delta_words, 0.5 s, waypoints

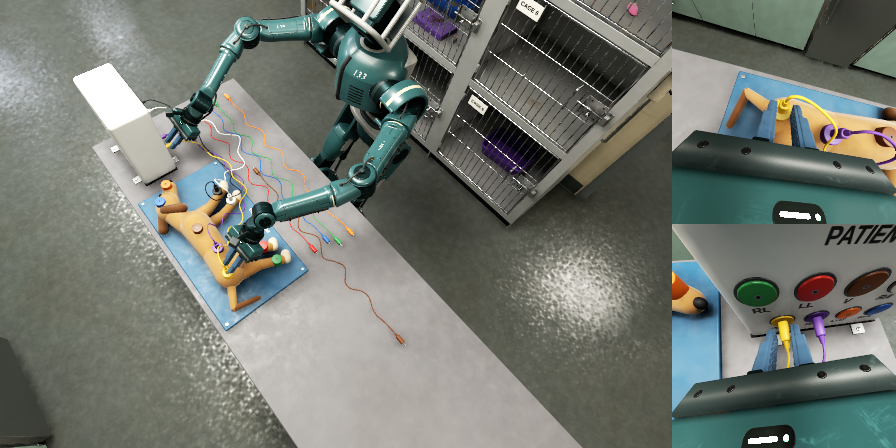R -532 1183 927, -65 69 -32, -62 -23 75, 20. L -246 1122 425, -52 71 -47, -66 1 75, 20. Base. Camera 1266, 6 89 46, 100 -7 0

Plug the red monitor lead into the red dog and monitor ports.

R right 33 up 42 away 46 tipnear 3 cw 19 L right 66 up 36 away 46 tipnear 2 cw 15 tipright 21 B500500500
